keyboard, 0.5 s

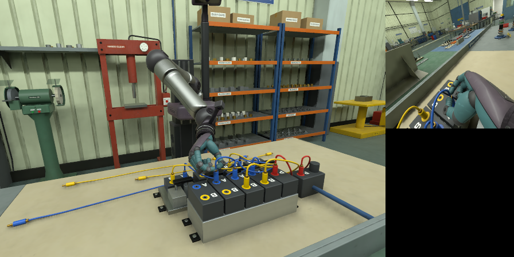R 60 253 502, 48 60 -64, -78 -5 -63, 0, tips 18 35 107, 18 58 108, 7 43 74, -10 40 66, -21 39 59. Base. Camera 1212, -1 25 97, 100 3 0

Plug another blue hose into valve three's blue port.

> d1 f14 w2 thumb 0 5 -4 index 1 -6 -4 middle 0 0 -2 ring 0 0 -2 little 1 -1 -1
